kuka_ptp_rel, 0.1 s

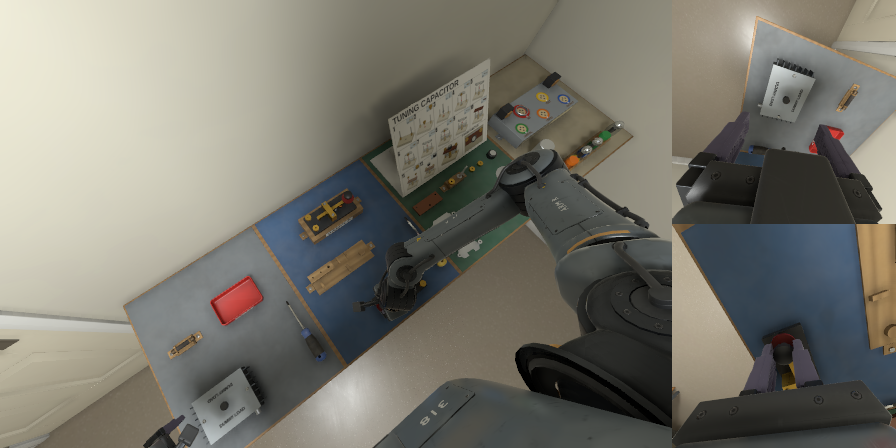R joints 42 46 -107 109 -43 -46 -121, 201 -204 63, 0 0 -100, 98 -20 0, 26. L joints -33 -3 8 134 55 -100 35, 221 325 219, 11 -9 -99, 99 14 10, 94. Torso joints 649. Base. Head -36 69. Camera 205 -33 955, 29 -22 -93, -59 -81 0

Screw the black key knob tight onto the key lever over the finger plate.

R: PTP_REL {A1 -2.22, A2 0.34, A3 3.10, A4 -0.22, A5 -0.98, A6 -0.51, A7 10.62}
R: GRIP(15.3)
